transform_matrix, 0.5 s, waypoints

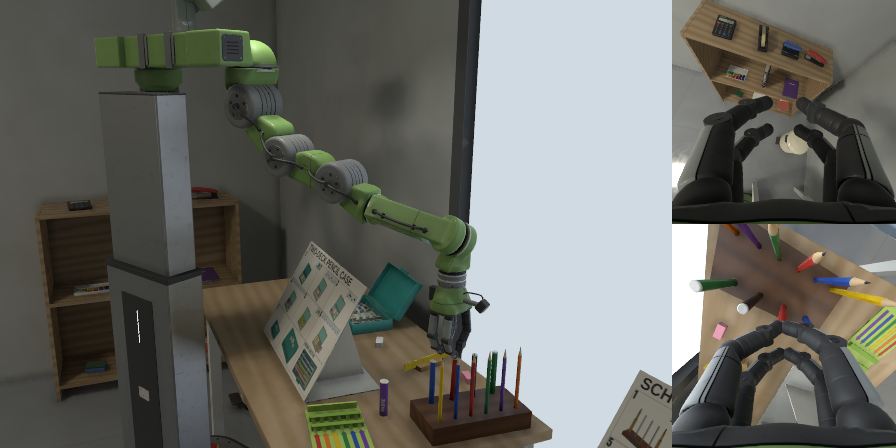R 86 -777 914, 0 -1 -100, -99 12 0, 0, tips 19 -7 147, 18 4 146, -18 6 147, -18 -6 147. L 379 621 1321, 42 61 -67, 90 -35 25, 25, tips 18 21 147, 18 -20 147, -18 -20 147, -18 20 147. Base. Camera -998 -1326 1489, 76 60 -24, 62 -78 0
right matrix: -0.115 -0.993 -0.003 0.086 -0.993 0.115 -0.010 -0.777 0.011 0.002 -1.000 0.914; gripper: 0.000; thumb: 0.019 -0.007 0.147; index: 0.018 0.004 0.146; middle: -0.018 0.006 0.147; ring: -0.018 -0.006 0.147
left matrix: 0.086 0.903 0.420 0.379 0.711 -0.351 0.609 0.621 0.698 0.246 -0.673 1.321; gripper: 0.025; thumb: 0.018 0.021 0.147; index: 0.018 -0.020 0.147; middle: -0.018 -0.020 0.147; ring: -0.018 0.020 0.147
base: 0.000 0.000 0.000

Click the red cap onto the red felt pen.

right matrix: -0.115 -0.993 -0.002 0.090 -0.993 0.115 0.002 -0.775 -0.002 0.002 -1.000 0.907; thumb: 0.019 0.002 0.144; index: 0.018 -0.007 0.141; middle: -0.018 -0.007 0.141; ring: -0.018 0.008 0.141
left matrix: 0.086 0.903 0.420 0.379 0.709 -0.352 0.611 0.620 0.700 0.245 -0.671 1.322; index: 0.018 -0.021 0.147; middle: -0.018 -0.021 0.147; ring: -0.018 0.021 0.147
